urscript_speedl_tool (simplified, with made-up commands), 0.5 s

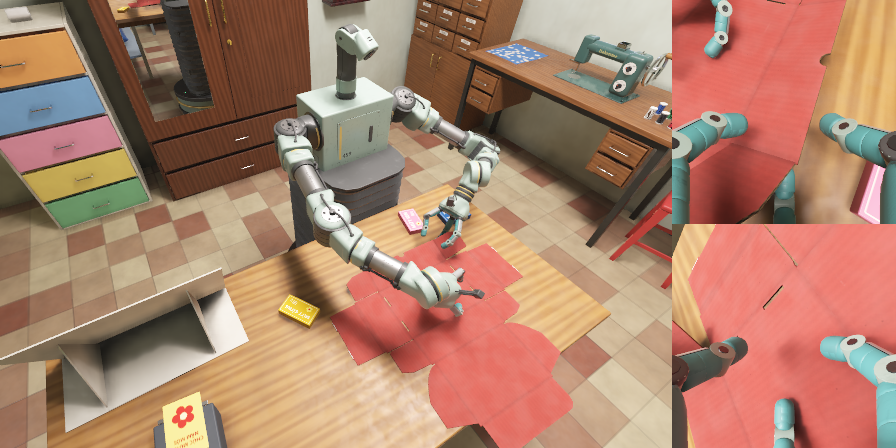R 328 846 567, 50 74 45, -53 67 -52, 66, tips 0 -41 146, 36 21 147, -34 20 146. L 319 834 754, -50 67 -55, -86 -37 34, 57, tips 0 41 146, 36 -21 146, -24 -13 143. Base. Camera 876, 0 71 70, 100 -1 0

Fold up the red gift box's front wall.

right: speedl(in_tool([0.000, 0.000, 0.000, 0.00, 0.00, 0.00]), a=5)
right: rq_move(80)
right: set_thumb([0.000, 0.000, 0.000])
right: set_index([-0.002, -0.001, -0.001])
right: set_middle([-0.002, 0.000, 0.000])
left: speedl(in_tool([0.025, 0.036, 0.040, 0.00, 0.02, -0.01]), a=5)
left: rq_move(137)
left: set_thumb([0.000, 0.000, 0.000])
left: set_index([0.000, 0.000, 0.000])
left: set_middle([-0.019, -0.014, 0.004])
set_base([0.000, 0.000, 0.000])
